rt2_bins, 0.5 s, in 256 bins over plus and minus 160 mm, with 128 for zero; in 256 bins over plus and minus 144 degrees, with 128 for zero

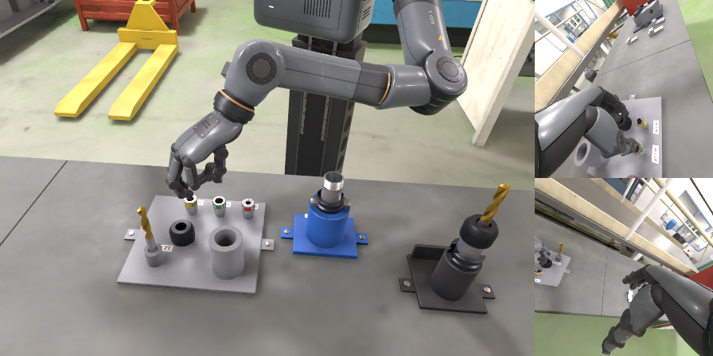R 561 -231 343, 0 0 -100, 100 0 0, 96, tips 17 -13 122, 29 106 124, 6 107 125, -18 107 121. L 641 76 91, 0 0 -100, -88 47 0, 42, tips 17 -18 124, 26 -76 125, 6 -76 124, -13 -40 67. Base. Camera 1011 411 519, -66 -37 -65, -50 87 2

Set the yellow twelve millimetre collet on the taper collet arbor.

0 128 128 128 128 128 128 0 128 128 128 128 128 128 128 128 128 128 128 128 133 112 120 128 128 127 143 128 128 128 128 128 128 128 128 128 128 128 128 128 128 128
